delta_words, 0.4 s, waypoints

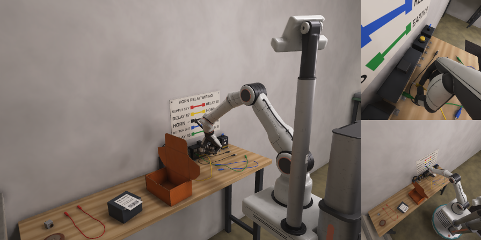R 128 723 1562, -42 91 0, 75 34 57, 0, tips 25 53 154, 26 78 157, 9 64 89, -14 62 79, -31 60 72. Base. Camera 761, -1 28 96, 100 5 0

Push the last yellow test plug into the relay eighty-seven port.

R left 7 up 1 away 10 tipaway 0t503514493i503488493m500500500r500500499l501500500 B500500500
